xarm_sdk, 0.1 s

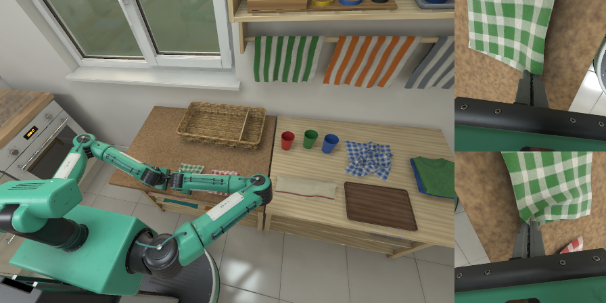R 470 -130 22, 39 1 -92, 92 0 39, 2. L 467 7 23, 39 -1 -92, -92 0 -39, 2. Base. Camera 20 -543 1038, 55 22 -80, 23 -97 -11
right.set_servo_cartesian([469.7, -130.3, 22.0, 157.0, -0.7, 90.2])
right.set_gripper_position(14)
left.set_servo_cartesian([467.4, 6.8, 22.9, -157.1, -0.4, -90.1])
left.set_gripper_position(15)
base.move(0.0, 0.0, 0.0)

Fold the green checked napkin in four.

right.set_servo_cartesian([470.3, -130.8, 22.2, 157.1, -0.3, 90.2])
right.set_gripper_position(122)
left.set_servo_cartesian([468.3, 7.2, 23.1, -157.1, 0.1, -90.1])
left.set_gripper_position(123)
base.move(0.0, 0.1, 0.0)
